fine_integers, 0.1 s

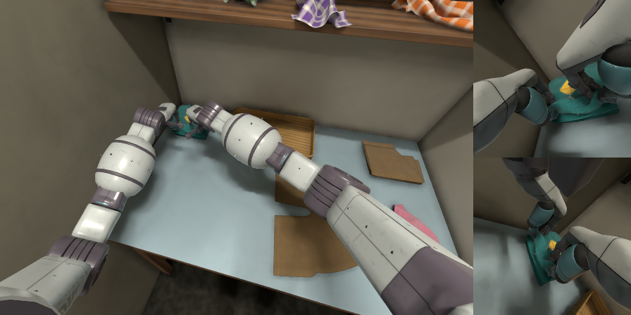R 813 228 870, 29 4 -96, 75 61 25, 0, tips 22 50 151, 29 72 154, 5 70 154. L 827 341 869, 30 1 -95, -94 -14 -30, 3, tips 23 -49 152, 30 -72 154, 5 -72 155. Base. Camera 123 6 1529, 63 5 -78, 8 -100 0
81319,22787,86973,12647,25963,2338,43,2226,5020,15129,2920,7226,15449,544,6982,15377,82688,34074,86910,-21975,19121,-3247,293,2285,-4857,15162,2988,-7207,15435,523,-7173,15460,0,0,0

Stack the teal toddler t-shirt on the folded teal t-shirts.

80942,22874,86580,12745,26134,2301,0,2369,6696,14533,2935,5697,14846,571,6510,15110,82343,34176,86601,-22053,19206,-2974,0,2385,-6694,14447,2953,-5787,14888,584,-6433,15083,-4,1,0
